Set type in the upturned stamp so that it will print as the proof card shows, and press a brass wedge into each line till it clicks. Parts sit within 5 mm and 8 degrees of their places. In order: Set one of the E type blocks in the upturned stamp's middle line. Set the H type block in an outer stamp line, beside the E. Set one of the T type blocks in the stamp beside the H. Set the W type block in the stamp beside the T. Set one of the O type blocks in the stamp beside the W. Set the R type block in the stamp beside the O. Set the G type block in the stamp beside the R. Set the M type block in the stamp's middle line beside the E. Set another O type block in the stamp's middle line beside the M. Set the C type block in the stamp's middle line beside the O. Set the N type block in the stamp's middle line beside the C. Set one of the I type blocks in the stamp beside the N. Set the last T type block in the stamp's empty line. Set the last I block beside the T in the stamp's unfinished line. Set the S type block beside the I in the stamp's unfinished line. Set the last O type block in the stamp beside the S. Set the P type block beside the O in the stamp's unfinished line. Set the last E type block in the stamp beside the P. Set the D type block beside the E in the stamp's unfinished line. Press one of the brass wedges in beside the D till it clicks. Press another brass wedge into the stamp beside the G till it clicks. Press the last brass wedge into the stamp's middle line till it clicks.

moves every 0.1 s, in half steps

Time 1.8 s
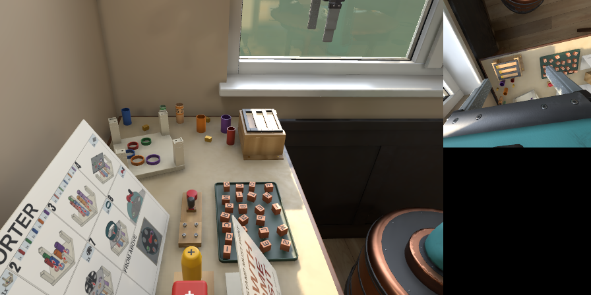C534 R561548451500600500506500400110

R502498498
E499510
E496534
E492568
E489600
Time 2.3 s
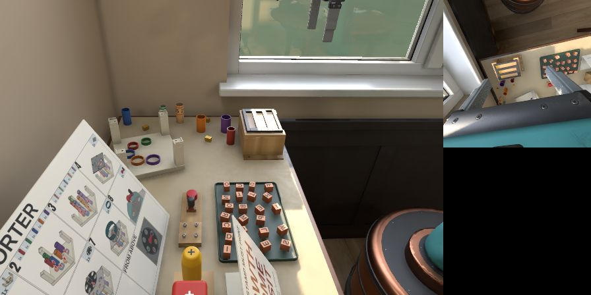C534 R561548451500600500506500400110

E487621
E487624
E488609
E491578
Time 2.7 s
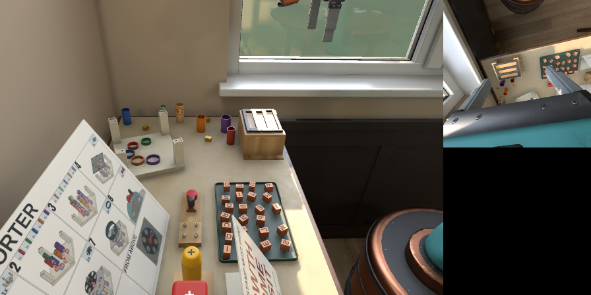C534 R561548451500600500506500400110

hold
hold
hold
hold
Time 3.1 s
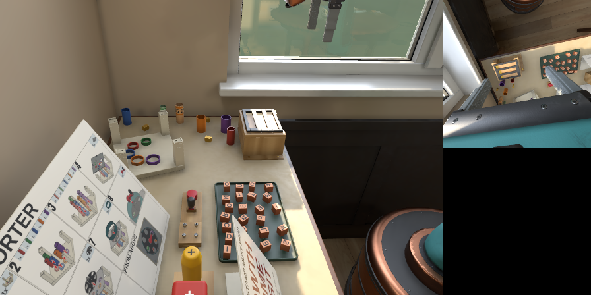C534 R561548451500600500506500400110

hold
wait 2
R495514484
R486534465
R473562438
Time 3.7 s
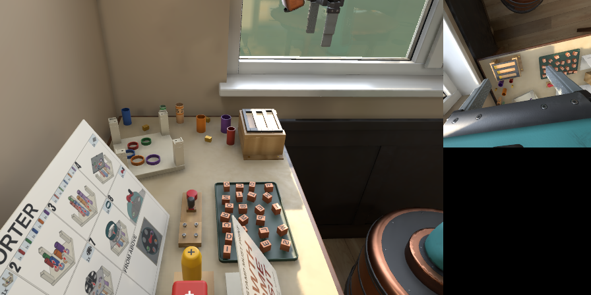C534 R560552448500600500506500400110

R467584418500500500480
R459598404
R458606397
R456608395
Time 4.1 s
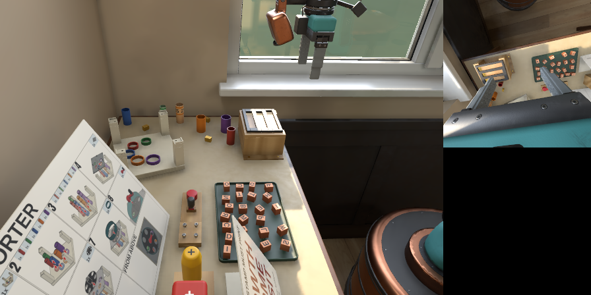C534 R553568433501600500506500400090

R454608395
R454608395
R454610395
R454608395
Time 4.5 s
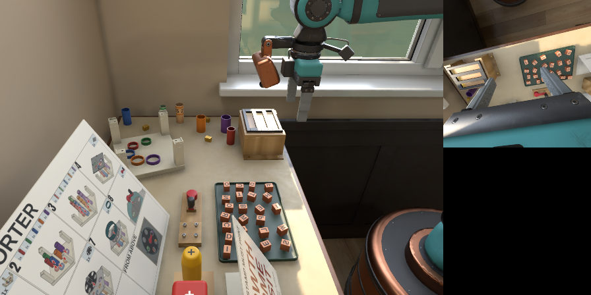C534 R546584418501600500506500400090

R456608397
R459600406
R465588416
R472568432
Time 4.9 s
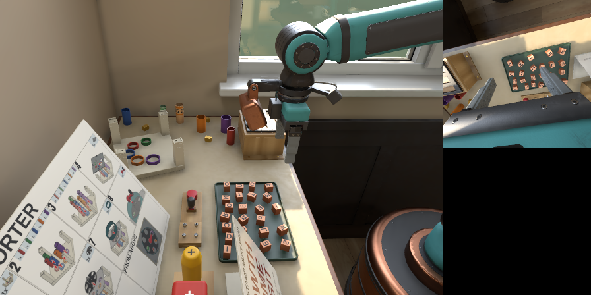C534 R539601402501600500506500400090

R479548451
R488528471
hold
hold
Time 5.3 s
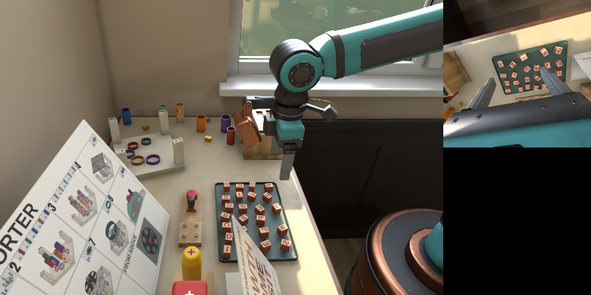C534 R536608396500600500506500400090

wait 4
R504496500
hold
hold
R502496500
hold
hold
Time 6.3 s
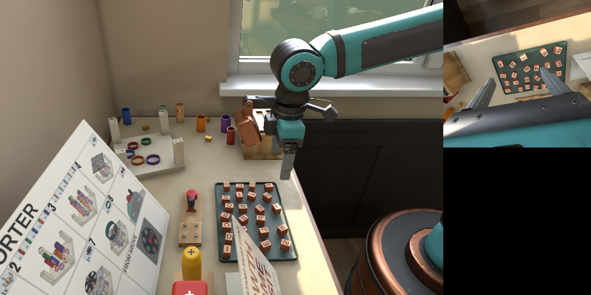C534 R536608396500600500506500400090

R497492482500518500500
R492488462500540500500
R485492431500568500500
R478504411500590500460
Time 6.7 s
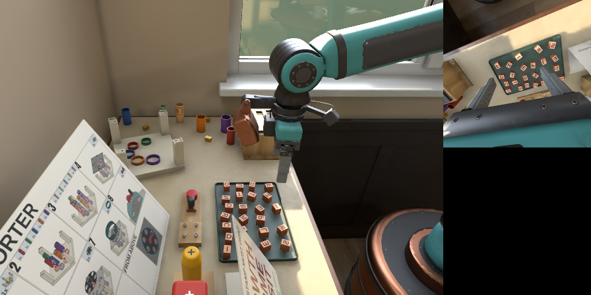C534 R535607391500600500487500401090

R472514395500606500460
R472518387500612500460
R474518391500610500464
R476522401501600502500
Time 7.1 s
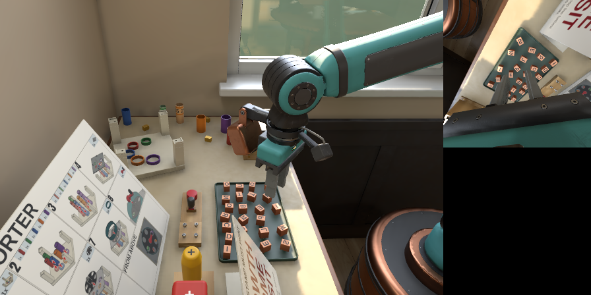C534 R530609373500600500433500426024

R481540423499578501500
R486564445499556502500
R493586470499532502500
R499598486500516500500
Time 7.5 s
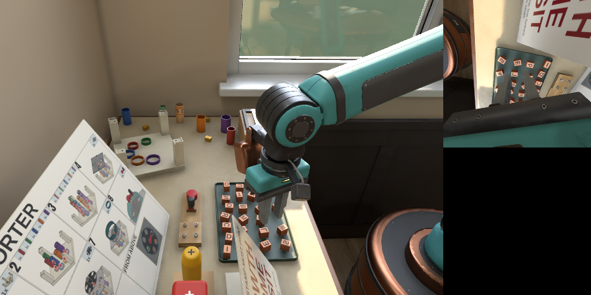C534 R527619362500600500410500456024

R502590496
R502570501
R501540503
hold
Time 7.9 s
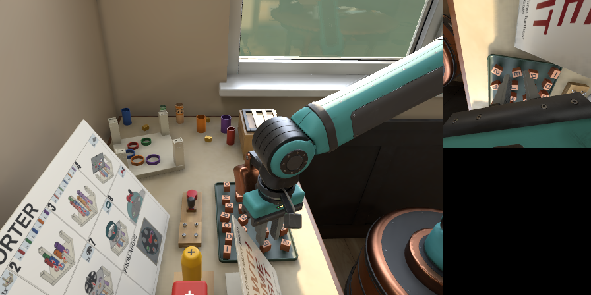C534 R527632361500600501409500459024

hold
R502498501
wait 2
R504504502
R504512502
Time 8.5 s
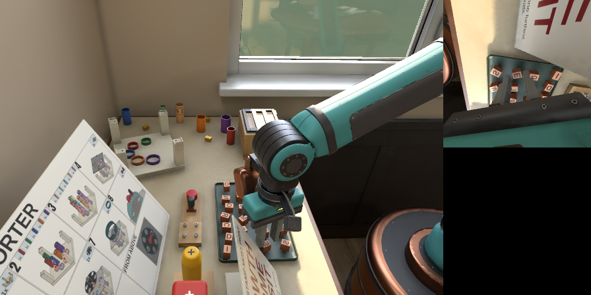C534 R527633361500600500409500458024

R504520502
R502522501
R502520501
R502514501
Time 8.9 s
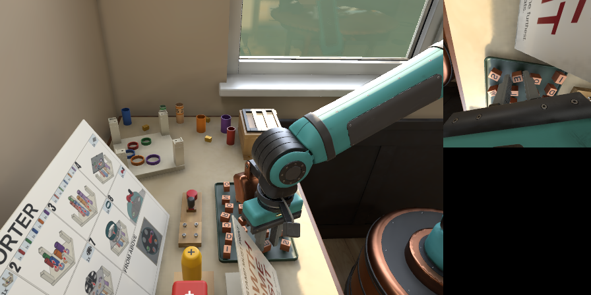C534 R527636361500600500409500458024

hold
R502502501500500500476
hold
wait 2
R501494503
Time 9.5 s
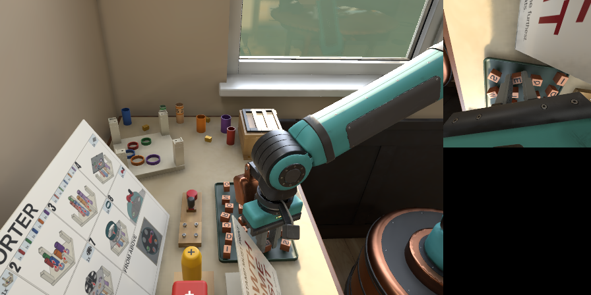C534 R527638361500600501409500458019

R501472503
R501448507499496502500
R505434533499474502500
R507436565498448499500
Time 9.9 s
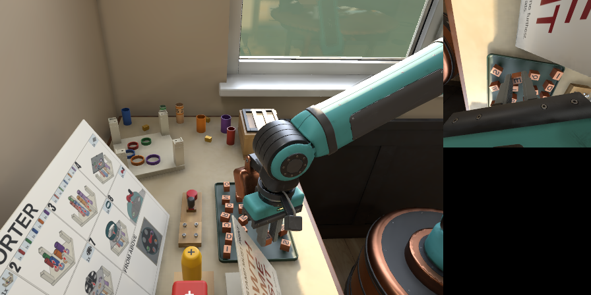C534 R527632363499600500411500455019

R510448601498420499500
R512456627500400500500
R514464641500388500500
R514466646501384501500
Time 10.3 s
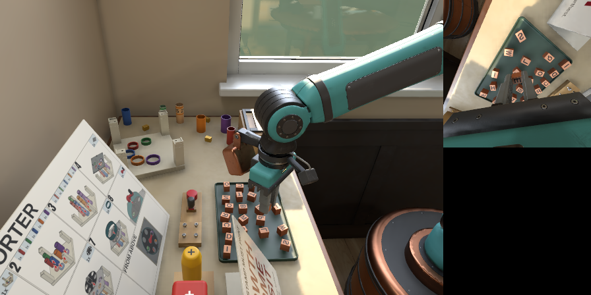C534 R529624381500600499444499417019

R515468647501382502500
R514468647503382501500
R516468647502380499500
R515468647502380500500
